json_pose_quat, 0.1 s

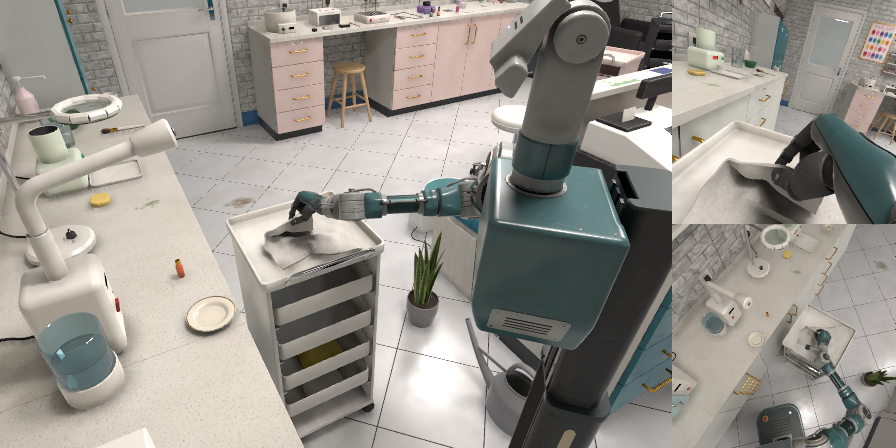R 602 -379 889, 60 7 -79, 62 -67 41, 0, tips 15 39 124, 16 53 125, 6 45 63, -10 43 56, -22 42 51. Camera 150 605 1610, 26 -78 -57, -95 -30 -1
{"arm": {"position": [0.602, -0.379, 0.889], "rotation": [0.100, 0.860, 0.397, 0.304], "gripper": 0.000, "thumb": [0.015, 0.039, 0.124], "index": [0.016, 0.053, 0.125], "middle": [0.006, 0.045, 0.063], "ring": [-0.010, 0.043, 0.056], "little": [-0.022, 0.042, 0.051]}}

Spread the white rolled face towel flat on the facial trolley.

{"arm": {"thumb": [0.016, 0.050, 0.120], "index": [0.018, 0.044, 0.122], "ring": [-0.011, 0.044, 0.055], "little": [-0.021, 0.041, 0.051]}}
